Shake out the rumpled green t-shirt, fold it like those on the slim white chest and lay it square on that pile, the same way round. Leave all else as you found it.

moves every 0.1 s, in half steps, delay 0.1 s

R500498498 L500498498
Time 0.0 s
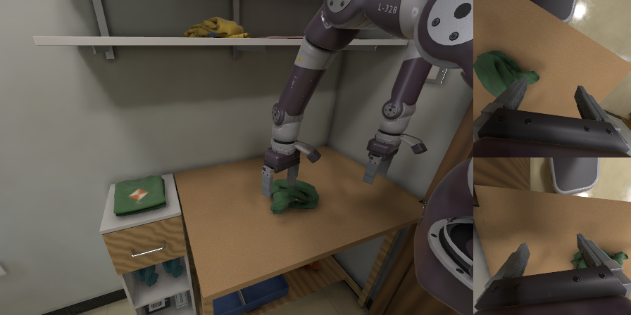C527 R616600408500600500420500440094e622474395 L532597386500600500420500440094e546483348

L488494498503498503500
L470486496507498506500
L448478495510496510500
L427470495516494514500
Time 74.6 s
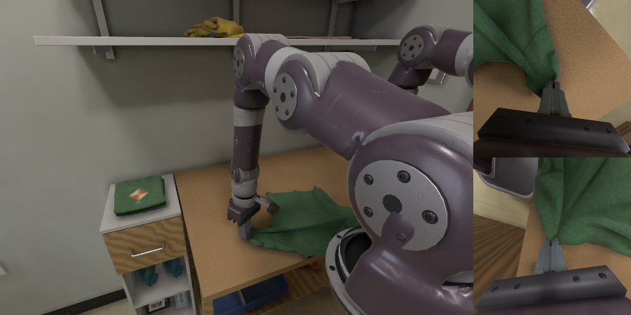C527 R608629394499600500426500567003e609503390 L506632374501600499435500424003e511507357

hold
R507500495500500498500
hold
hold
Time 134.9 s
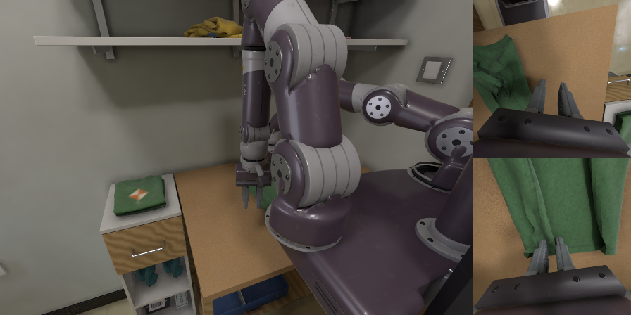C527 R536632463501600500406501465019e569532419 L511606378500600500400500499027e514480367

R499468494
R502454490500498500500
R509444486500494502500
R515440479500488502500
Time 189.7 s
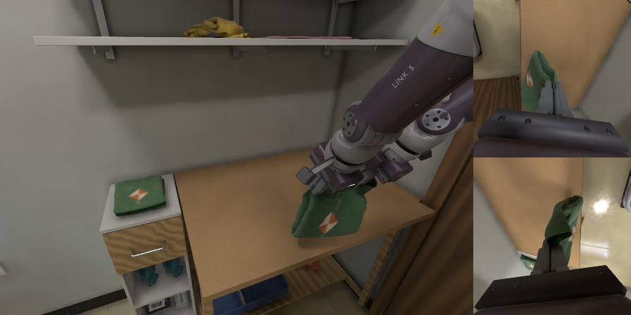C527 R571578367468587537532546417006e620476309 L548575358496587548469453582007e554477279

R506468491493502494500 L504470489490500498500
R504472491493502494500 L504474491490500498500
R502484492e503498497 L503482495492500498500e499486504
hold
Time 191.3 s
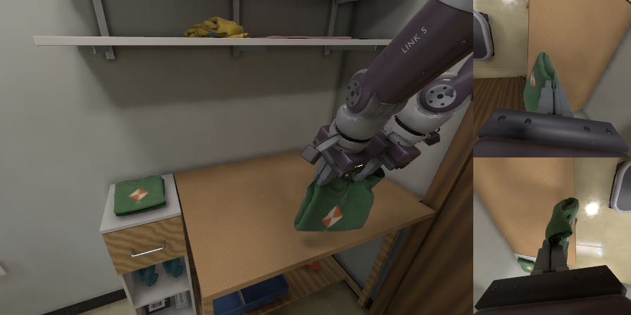C527 R572571365472591532532540414006e622473307 L548569356497591542468459586007e555474278

hold
hold
hold
hold
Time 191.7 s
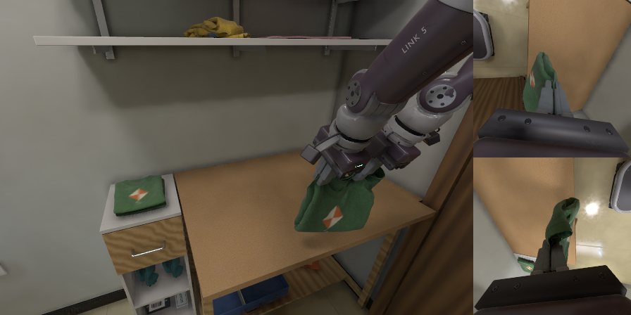C527 R572571365472591532532540414006e622474307 L548569356497591542468460586007e555474278

hold
hold
hold
hold
hold
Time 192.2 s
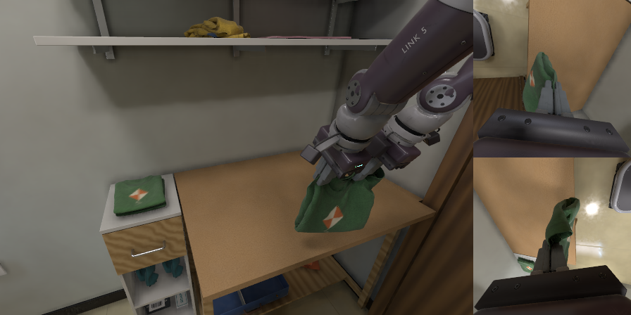C527 R572571365472591532532540414006e622474307 L548569356497591542468460586007e555474278

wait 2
B501502500
B503507500
B507513500
B510519499
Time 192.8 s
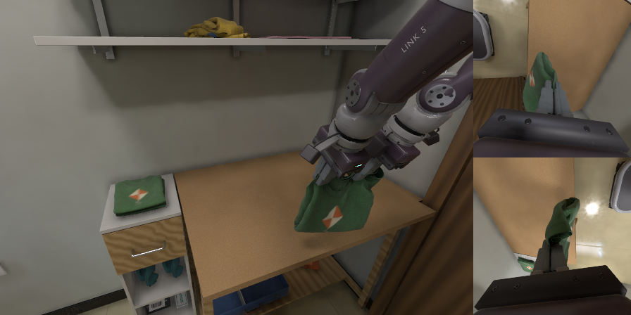C527 R570571365472591532532540414006e618474308 L547569356496591542468459586007e551474278

B513526499
B516532499
B519537499
B522542499
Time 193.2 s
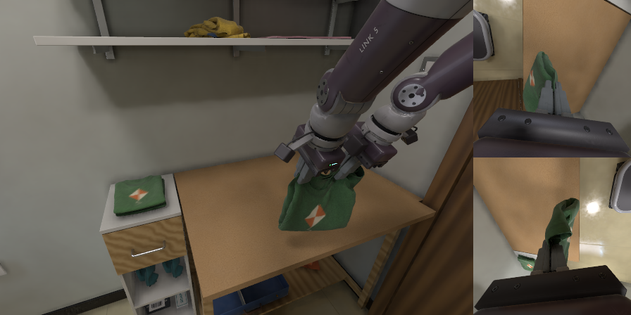C527 R557571367472591532532540414006e604474309 L533569358496591542468459586007e536474280

B524546499
B526550499
R498498498 B527554498
B529558498
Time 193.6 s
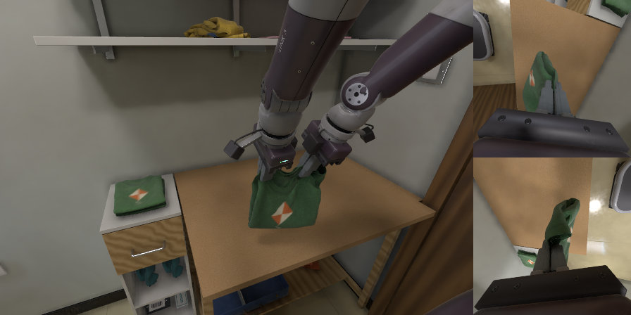C527 R534571370473591532532540414006e580473312 L510569361497591542468459586007e512474283

B531560499
B532562499
B532563498
B532563498
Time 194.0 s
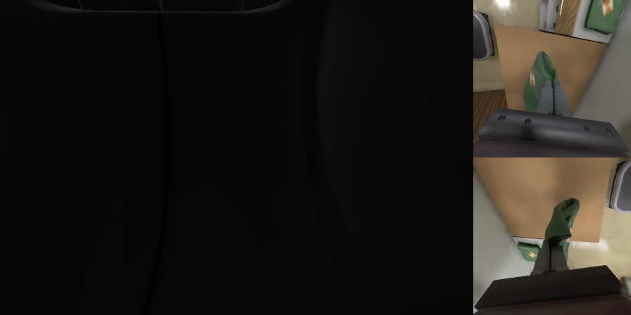C527 R504571374473591532531540414006e550473315 L481569365497591542469460586007e482474287

B533564498
B533563498
B532562498
B531560499
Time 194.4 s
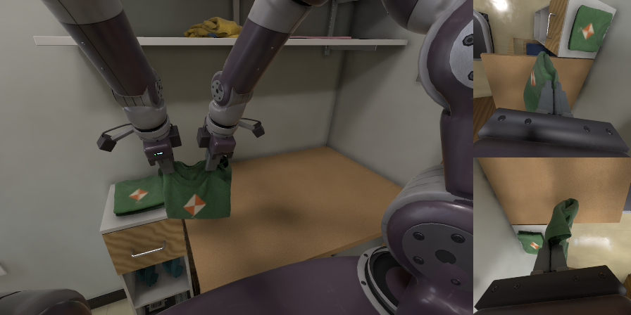C527 R474571378473591533531540414006e519473319 L450569369497591542469459586007e451474291

L503498497 B529558499
B528555498
B526550498
B524547499
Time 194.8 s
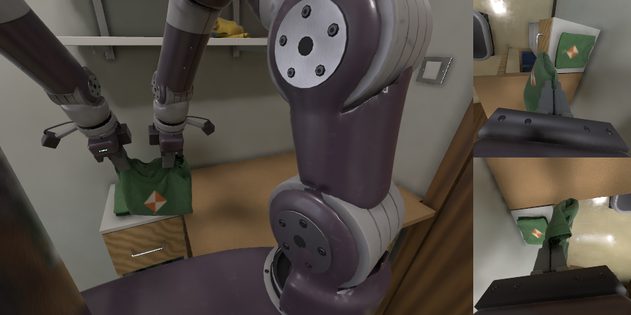C527 R446571381473591533531540414006e493473323 L423569373498591542470459586007e425474295

B521543499
B519537499
B516531499
B513526500
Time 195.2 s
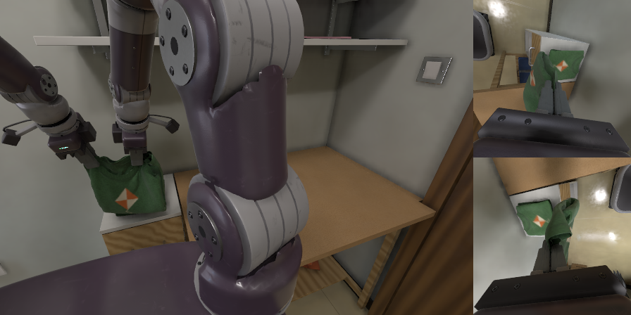C527 R428571384474591533530540414006e478473325 L405569375498591542470460586007e410474297

B510520500
B507514499
B504508499
hold
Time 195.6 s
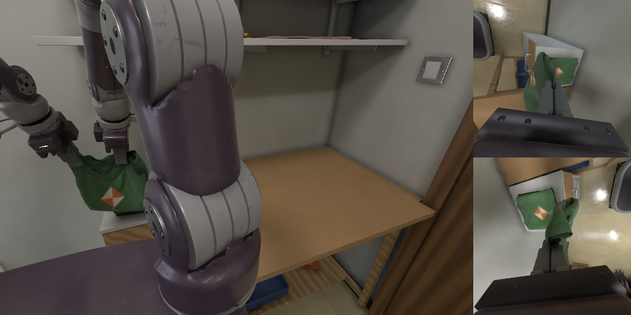C527 R418571386474591533530540414006e467473326 L394569377498591542470460586007e399473299

hold
hold
hold
hold
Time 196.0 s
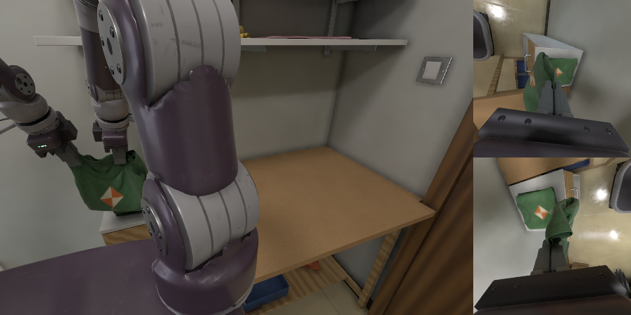C527 R419571386473591533530540414006e467473326 L395569377498591542470459586007e399474299

hold
hold
hold
hold
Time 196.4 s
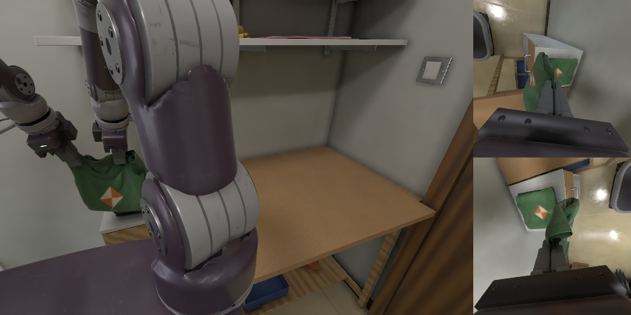C527 R418571386473591533530540414006e467473326 L395569377498591542470460586007e399474299

hold
hold
hold
R507500497e508510493 L507500495500498498500e502510492
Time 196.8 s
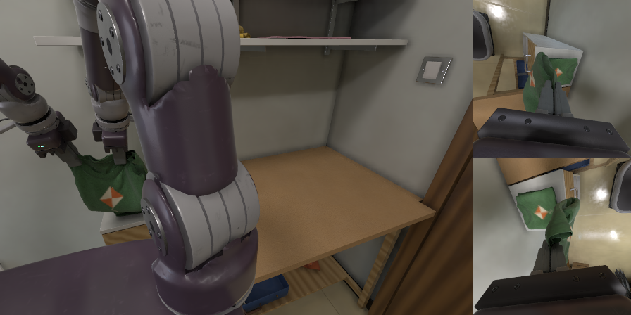C527 R418571386473591533530540414006e467473326 L395569377498591542470460586007e399474299

R513502497500498498500 L515502495
R521502496503494497500 L524502493499496496500
R525502499503494495500 L528504492497494493500
R527506500501494494500 L530508492497494493500
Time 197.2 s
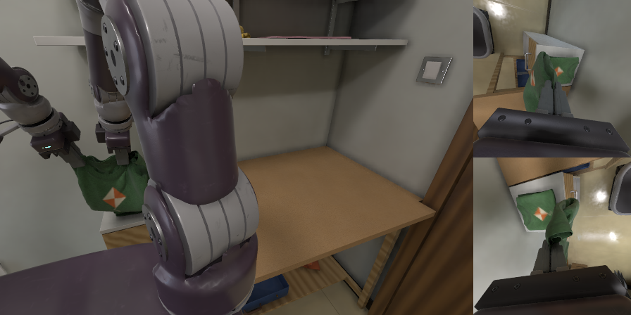C527 R422572385474591533533541415006e469474325 L398570376499591542467460586007e400475298

R527504498501494494500 L530508492499494494500
R527504498503494495500 L530506492500494492500
R527504498503494495500 L531506490500494492500
R527504498503494495500 L531506490500494492500
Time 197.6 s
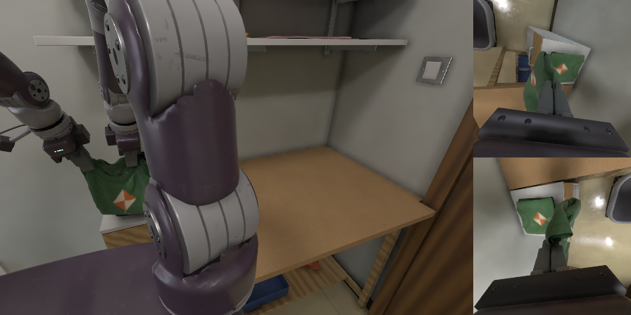C527 R427574386476591534539541417006e471474325 L405572375501591541461463584007e402475298

R527504498503494495500 L532506493499494494500
R527504498503494495500 L530508492497494493500
R529506498503494495500 L531508490498494491500
R529504498503494497500 L531506490500492492500
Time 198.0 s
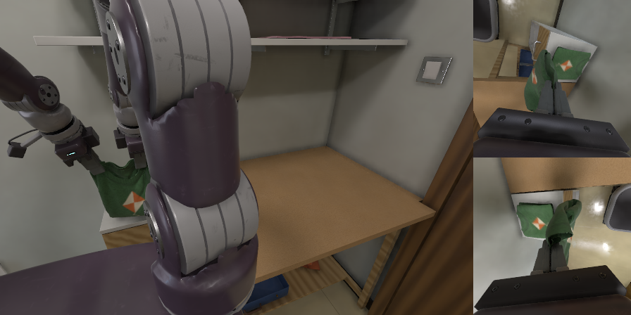C527 R433575385478591535544541420006e473473324 L411574374504591540455466582007e404476298

R527504498501496496500 L531504490499494494500
R521504496501496496500 L524504493499496494500
R515502499503496497500 L517504495499496496500
L509500496
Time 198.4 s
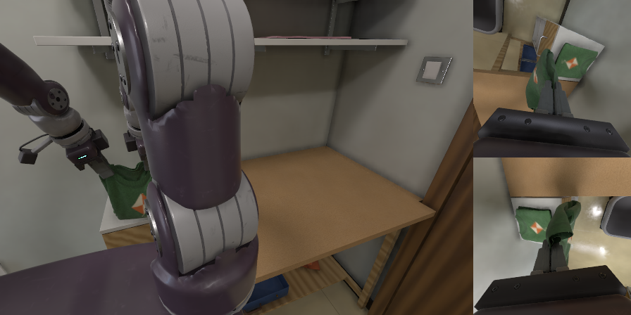C527 R438576385479591535548541422006e475473324 L417575372506591540450468581007e405476299

R502498498500500498500
L500498498500500498500
R501498496
hold
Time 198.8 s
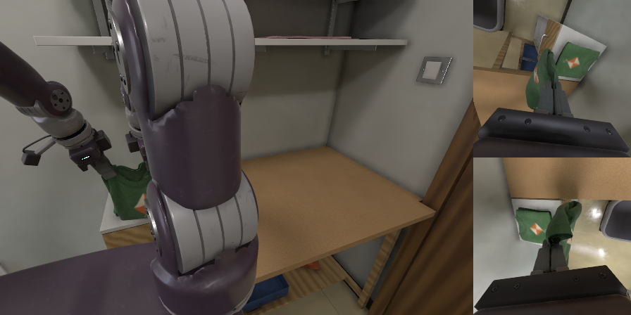C527 R439576386480591535549540423006e475473324 L418575372507591540449469580007e405476299

hold
hold
hold
hold
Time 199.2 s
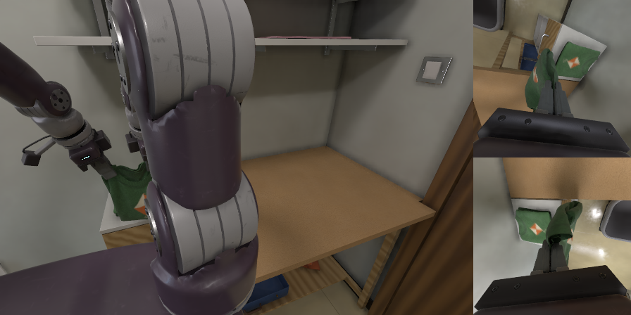C527 R439576385480591535549540423006e475473324 L418575372507591540449469580007e405476299

hold
hold
hold
B508504502
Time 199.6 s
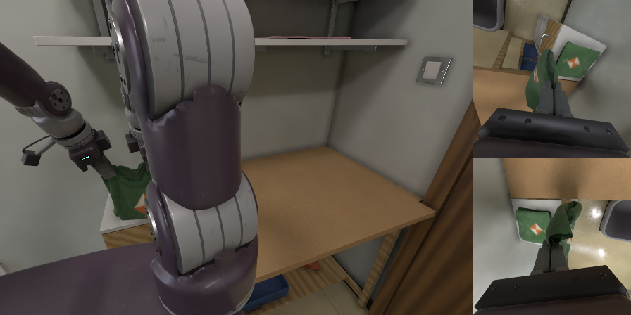C527 R439576385480591535549540423006e475473324 L418575372507591540449469580007e405476299

B522510504
B534515506
B540517508
B538517508
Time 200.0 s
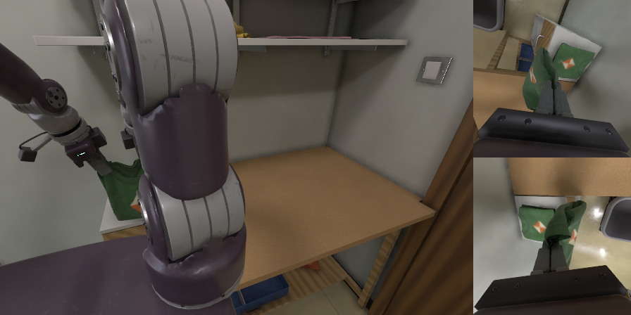C527 R430576393479591535550541423006e464473335 L409575380506591540448468580007e395476308

B527512506
B512505502
hold
hold
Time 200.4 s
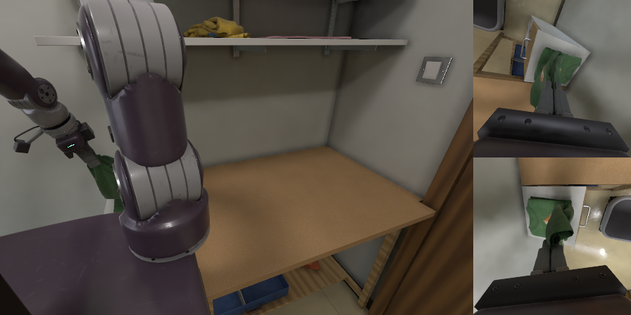C527 R420577402479592534551540424006e458473340 L399576388506591540447469579007e390476312

hold
hold
hold
hold
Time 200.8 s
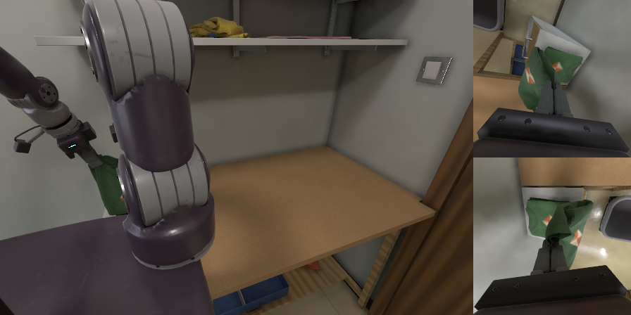C527 R421577401479591534551540424006e458473341 L400575387506591540447469579007e390476313

hold
hold
hold
hold
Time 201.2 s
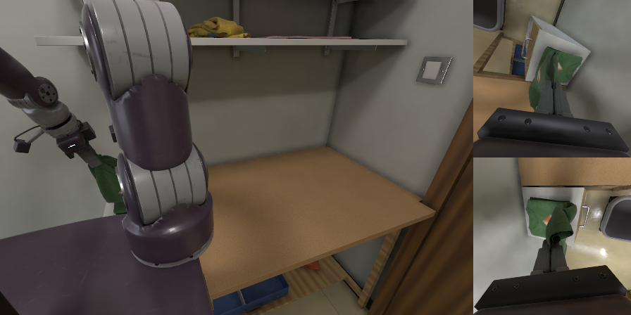C527 R421576401479591535551541424006e458473341 L400575387506591540447469579007e390476313

hold
hold
hold
hold
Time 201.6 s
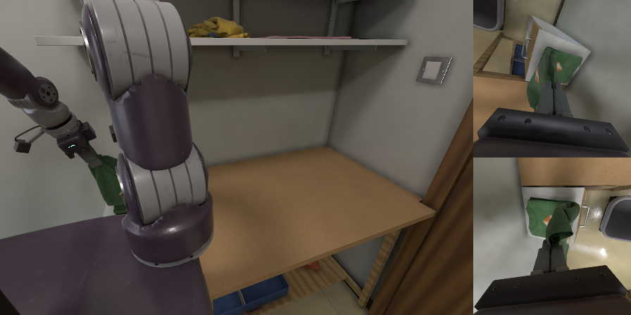C527 R421576401479591535551540424006e458473341 L400575387506591540447469579007e390476313

hold
hold
hold
hold
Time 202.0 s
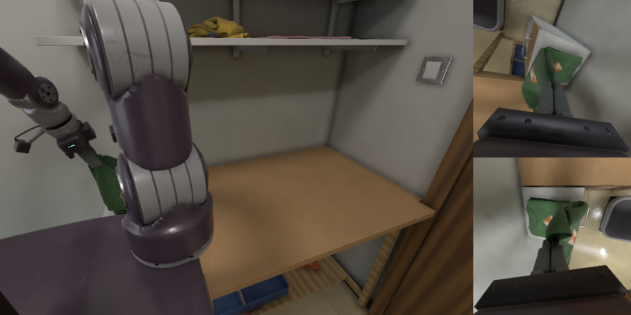C527 R421576401479591535551540424006e458473341 L400575387506591540447469579007e390476313

hold
hold
R501494494500496498500 L502494490500496498500
R500490492502492498500 L505490485499492496500
